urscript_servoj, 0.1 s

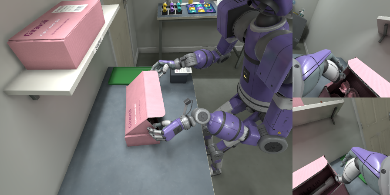R joints 7 27 -16 134 -25 -55 109, 460 -184 955, 73 43 -53, 58 -80 15, 17, tips 15 25 125, 15 71 125, 7 44 69, -10 41 64. L joints 13 15 -17 120 -38 -46 120, 513 169 941, 83 -41 -38, -48 -87 -12, 0, tips 15 -38 124, 20 -54 126, 3 -51 126, -12 -50 120. Torso joints 469. Base. Camera 523 555 1552, 0 -69 -73, -100 7 -6
servoj([0.1140, 0.4749, -0.2728, 2.3409, -0.4331, -0.9639, 1.9035]) # right
rq_move(209) # right
set_thumb([0.015, 0.025, 0.125]) # right
set_index([0.015, 0.071, 0.125]) # right
set_middle([0.007, 0.044, 0.069]) # right
set_ring([-0.010, 0.041, 0.064]) # right
servoj([0.2217, 0.2656, -0.2954, 2.0952, -0.6673, -0.8026, 2.0948]) # left
rq_move(255) # left
set_thumb([0.015, -0.038, 0.124]) # left
set_index([0.020, -0.054, 0.126]) # left
set_middle([0.003, -0.051, 0.126]) # left
set_ring([-0.012, -0.050, 0.120]) # left
set_torso([0.469])
set_base([0.000, 0.000, 0.0000])

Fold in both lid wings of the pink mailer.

servoj([0.2834, 0.7560, -0.2496, 2.3911, -0.0032, -1.1292, 1.6882]) # right
rq_move(194) # right
set_thumb([0.015, 0.022, 0.124]) # right
set_index([0.015, 0.072, 0.125]) # right
set_middle([0.006, 0.044, 0.072]) # right
set_ring([-0.010, 0.040, 0.066]) # right
servoj([0.2240, 0.2728, -0.2995, 2.0903, -0.6519, -0.8032, 2.0886]) # left
set_thumb([0.013, -0.056, 0.117]) # left
set_index([0.020, -0.040, 0.120]) # left
set_middle([0.004, -0.044, 0.123]) # left
set_base([0.000, 0.000, -0.0002])
